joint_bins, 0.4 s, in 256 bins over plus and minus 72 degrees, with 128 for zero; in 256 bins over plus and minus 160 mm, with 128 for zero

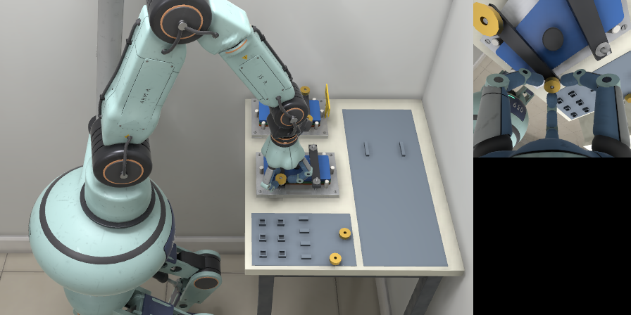R joints -11 6 134 -4 29 83, 302 60 49, 0 0 -100, 36 -93 0, 30, tips 0 -23 133, 20 12 132, -19 11 133. Torso joints 192. Base. Camera 194 -843 1209, 0 64 -77, 100 -1 -1

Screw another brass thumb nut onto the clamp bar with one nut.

128 128 128 128 128 41 54 128 128 128 128 128 128 128 128 128 128 128 128 128
